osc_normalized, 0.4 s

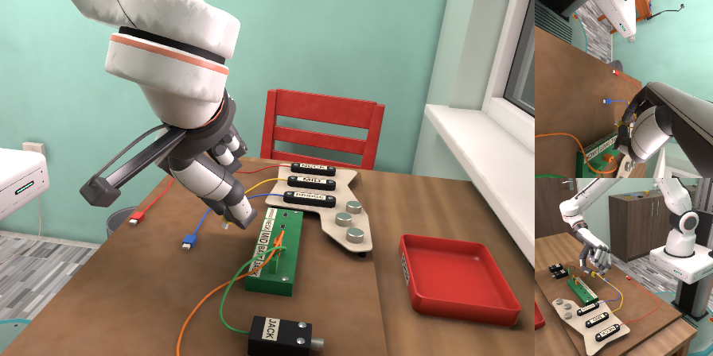R 585 -19 832, 45 36 -82, -69 72 -7, 0, tips 25 51 154, 26 81 157, 9 64 89, -14 61 80, -31 59 72. Base. Camera 691 -515 1106, -12 91 -40, 99 15 6

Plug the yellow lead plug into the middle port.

[0.075, 0.041, 0.031, 0.223, -0.214, -0.317, 1.00, 0.000, 0.000, 0.000, 0.000, 0.000, 0.000, 0.000, 0.000, 0.000, 0.000, 0.000, 0.000, 0.000, 0.000, 0.000, 0.000, 0.000, 0.000]
